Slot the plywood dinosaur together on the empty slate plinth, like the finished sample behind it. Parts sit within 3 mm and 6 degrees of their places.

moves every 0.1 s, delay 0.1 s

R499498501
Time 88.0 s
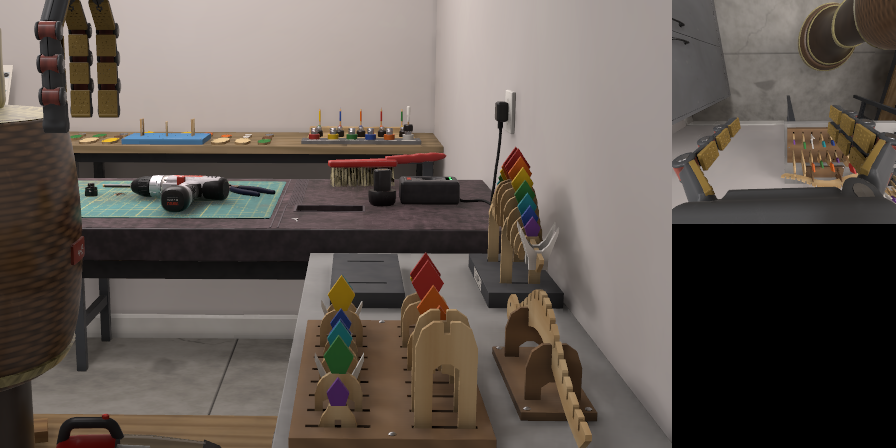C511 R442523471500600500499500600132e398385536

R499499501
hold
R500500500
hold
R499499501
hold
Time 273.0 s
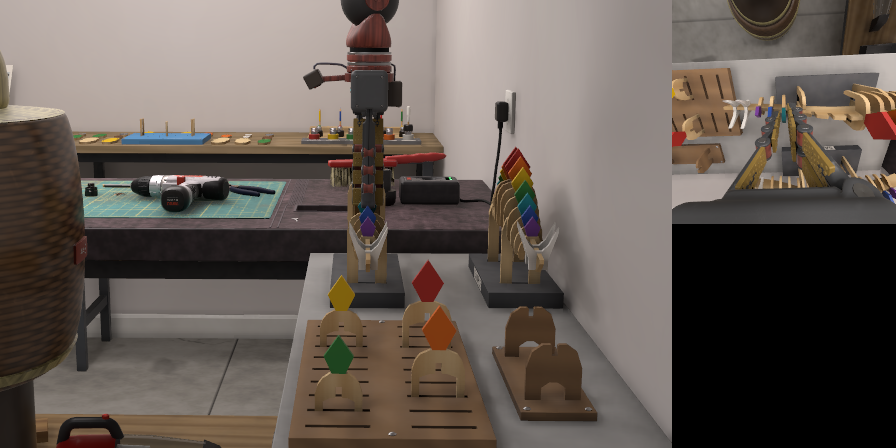C511 R512561607499600499502501600013e446410593

R499498499
hold
hold
hold
R498488499
R498477496
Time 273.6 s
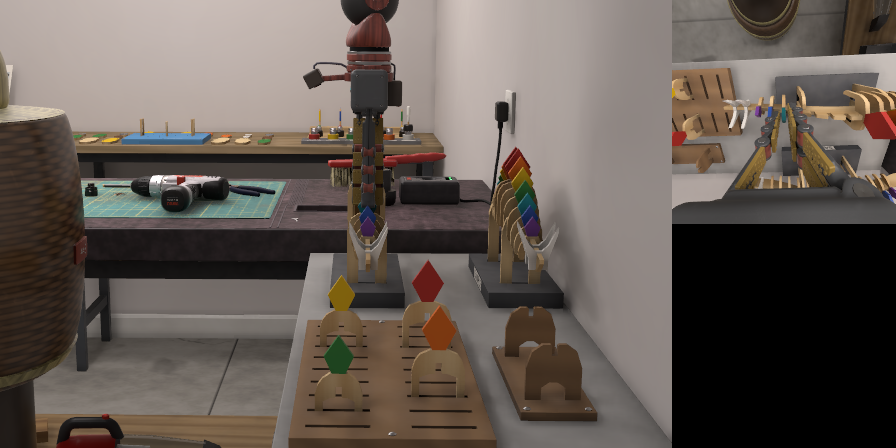C511 R512561607499600499502501600013e446410593

R498471483
R495476467501500500505
R495487453
R494499444
R494507441
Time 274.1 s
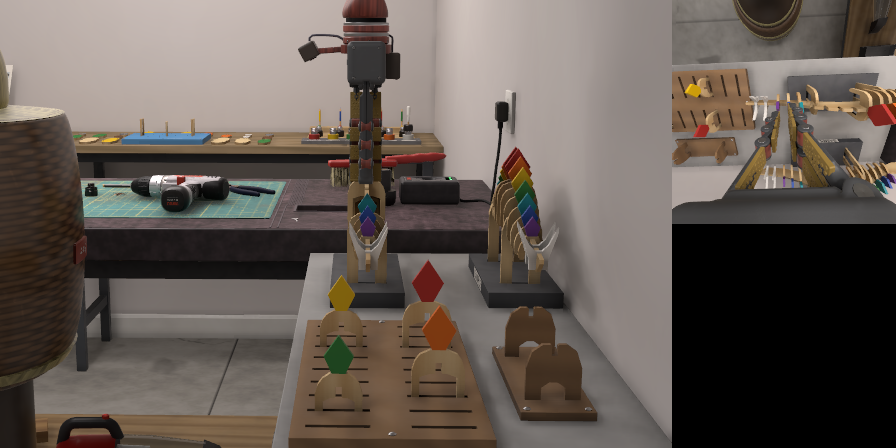C511 R510551593500600500502500600013e441402583

R495507442
R494506442
R493506441
R493506441
R494506441
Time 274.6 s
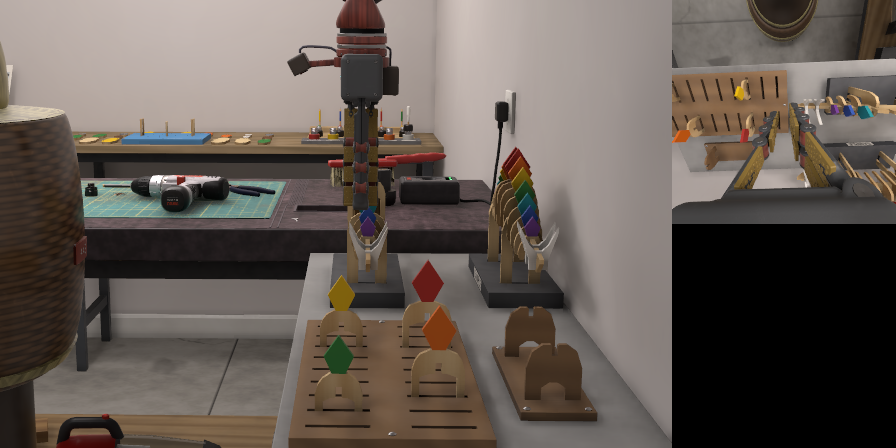C511 R507555562500600501502499600018e441404567

R494506441
R494507441
R493507442
R494506442
R494506442
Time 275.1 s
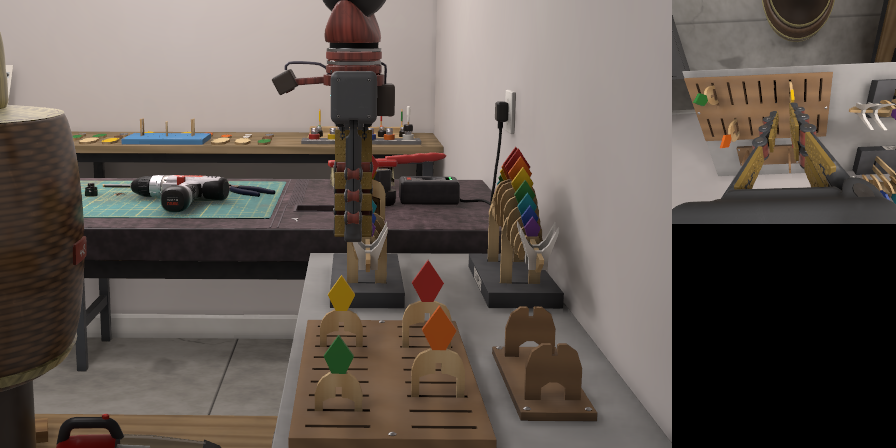C511 R504559535500600501502499600018e442407554

R493507442
R494506442
R494506443
R495509446
R495513453
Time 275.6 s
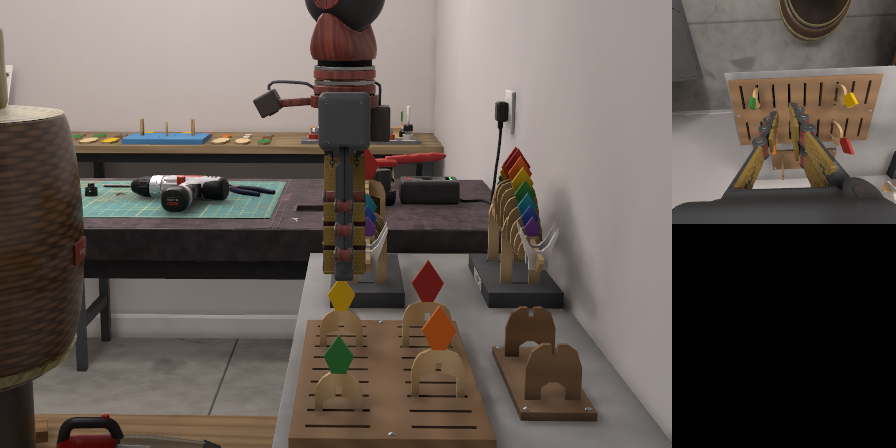C511 R501563505500600501502499600018e442413537

R496517469
R498517486
R499511498
hold
R499499502
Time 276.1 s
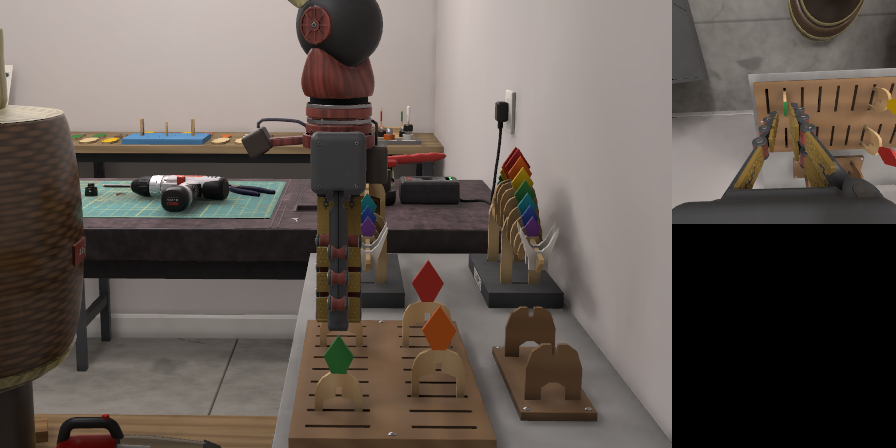C511 R500571490500600501502499600018e443421528

hold
hold
hold
R499498502
R499498503
